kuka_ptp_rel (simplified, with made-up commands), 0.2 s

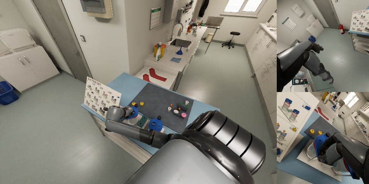R joints 5 15 -32 97 -21 -103 102, 485 -229 166, 1 0 -100, 29 -96 0, 19, tips 17 29 123, 25 64 125, 6 64 125, -14 43 56. L joints -24 71 65 127 90 -97 16, 372 482 601, 0 0 -100, -100 0 0, 96, tips 17 13 122, 29 -106 123, 6 -107 125, -18 -107 121. Torso joints 928. Base. Head -38 45. Camera 115 -49 825, 56 -44 -71, -62 -79 0

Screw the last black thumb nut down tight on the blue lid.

R: PTP_REL {A1 0.24, A2 -0.66, A3 0.34, A4 -0.47, A5 -0.21, A6 -0.94, A7 1.12}
R: GRIP(4.1)
L: PTP_REL {A1 -0.01, A2 -0.12, A3 0.17, A4 0.13, A5 0.05, A6 -0.13, A7 0.01}
